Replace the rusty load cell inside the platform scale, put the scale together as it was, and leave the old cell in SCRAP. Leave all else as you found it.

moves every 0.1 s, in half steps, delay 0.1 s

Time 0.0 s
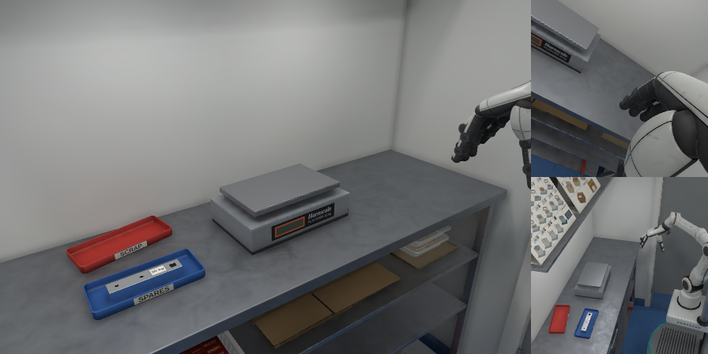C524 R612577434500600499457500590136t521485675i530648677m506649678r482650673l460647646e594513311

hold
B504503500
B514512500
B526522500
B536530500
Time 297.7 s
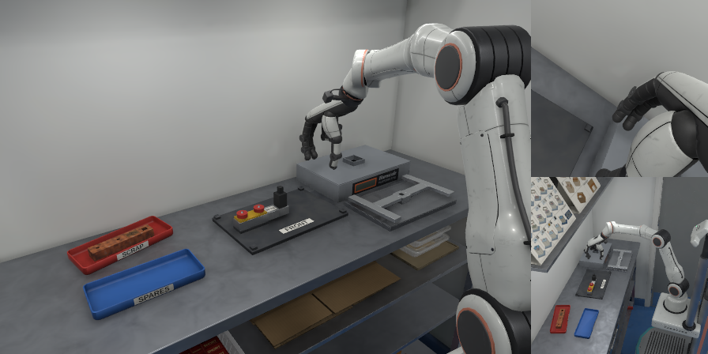C524 R538601516501600497445502583071t522521677i533614678m509613678r486557594l470555585e573520389

R574502573503502500500t500502500i500496500m500496500
R574504573t500500499m500498500
R574504571t500506499i500495499m500497499r500500498l501500498
R572504572t499500500i500499500m500499500r499500500l501500500
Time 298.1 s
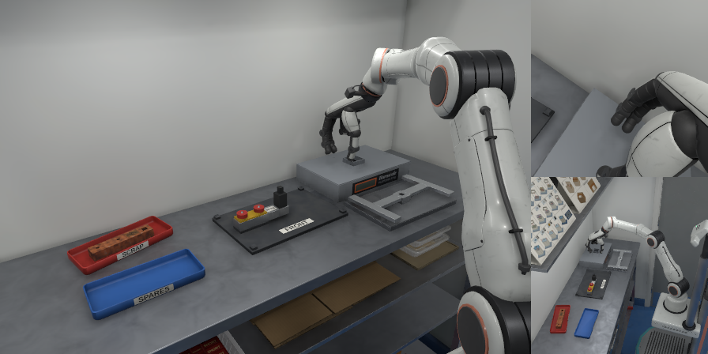C524 R554602532500600498445502584064t522524676i533609678m509609678r486557594l470555585e577529403

R569502569503502500500t499500500r500500501
R555502555r500500501l500500501
R540500540
R521500521503500500500
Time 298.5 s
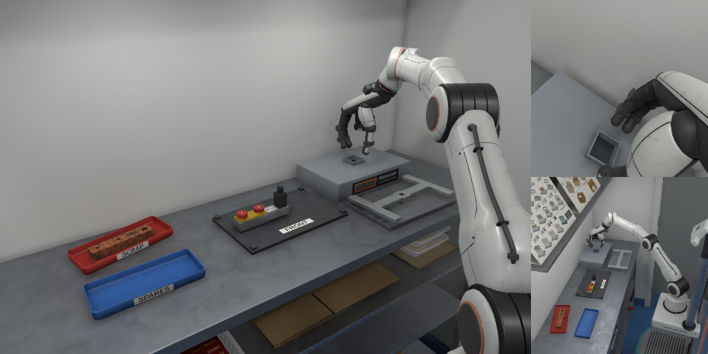C524 R567603546500600498446502584062t521525676i533608678m509608678r486557594l470555585e583544417

hold
hold
hold
hold
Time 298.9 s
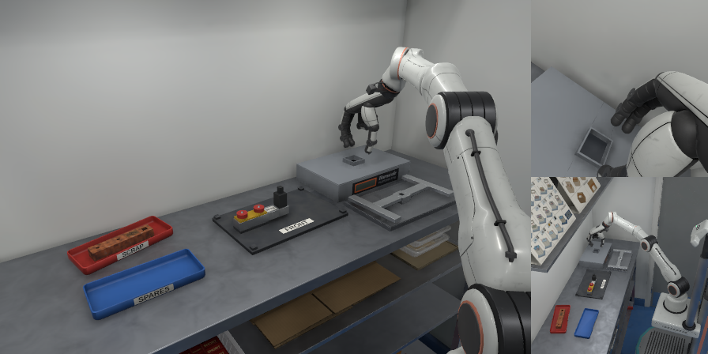C524 R569603548500600499446501584062t521525676i533608678m509608678r486557594l470555585e584548420

hold
hold
R497498497
hold
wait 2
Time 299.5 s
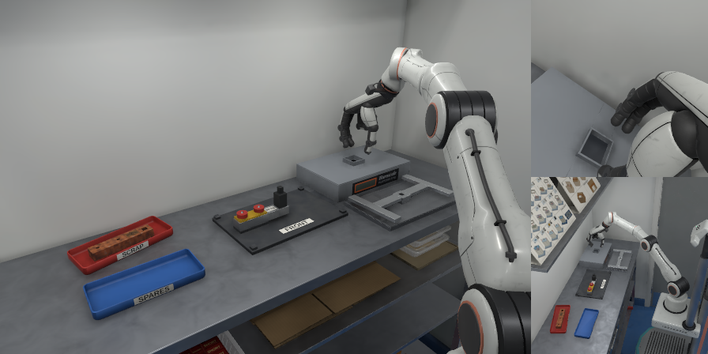C524 R569604548500600499446501584062t521525676i533608678m509608678r486557594l470555585e584548420

R489508489
R479524482503500500500
R483540486
R494546492
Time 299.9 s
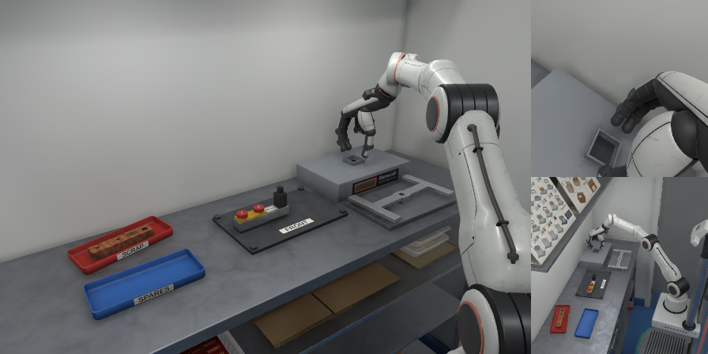C524 R566607546500600500446500584062t521525676i533608678m509608678r486557594l470555585e583544418

R500532497
hold
R500500497
Rt500502501i500496500m500497500
Rt500508501i500491500m500491500
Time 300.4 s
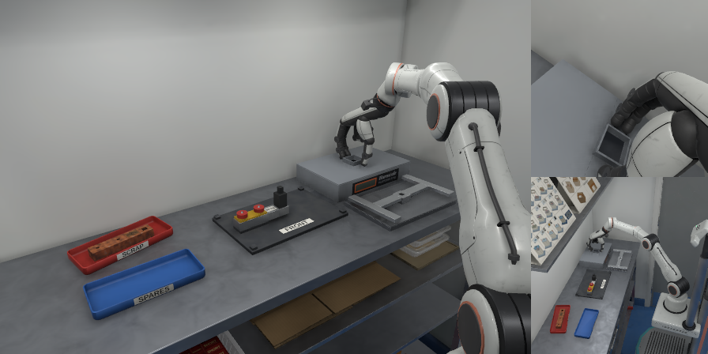C524 R566613545500600500446500584062t521525676i533608678m509608678r486557594l470555585e583543417

Rt500512500i500487500m500488500
Rt500513500i500489500m500488500
Rt501503499i500497499m500498499
Rt501512497i499495498m500496497r500500497l500501497
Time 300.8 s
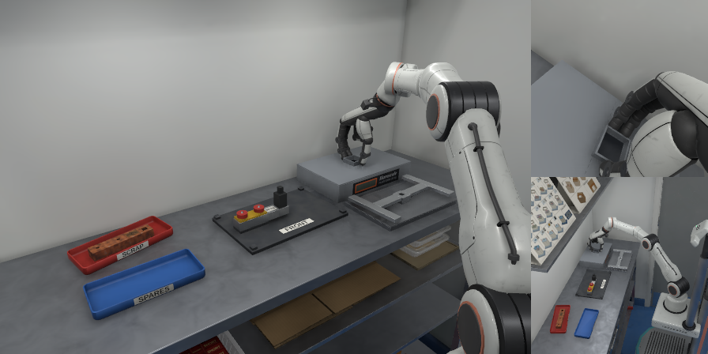C524 R566612545500600500446500584046t521531678i534598679m509598679r486557594l470555585e583543417

Rt502522494i499491497m499492496r500500496l501500496
Rt502525494i499489497m499490496r500500496l501501496
Rt502525494i499486497m499488496r500500496l501501496
Rr500500496
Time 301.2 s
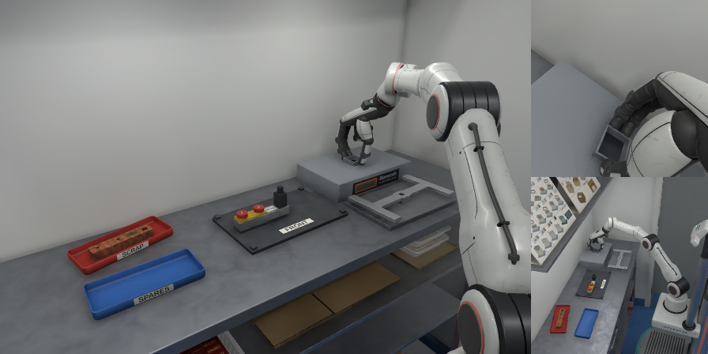C524 R566613545500600500446500584044t521533676i534599678m509599678r486557590l470556581e583543417

Rr500501496l501501497
Rr500501496l500501497
hold
R500496497r499501496l500501497
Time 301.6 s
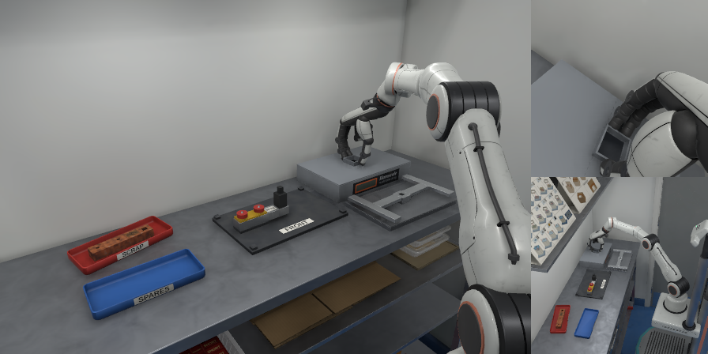C524 R566613545500600500446500584044t521533676i534598678m509599678r486558584l470558576e583543417

R500476497
R499452499r500501497l500501497
R499432499
R499428496i498487497r500502498
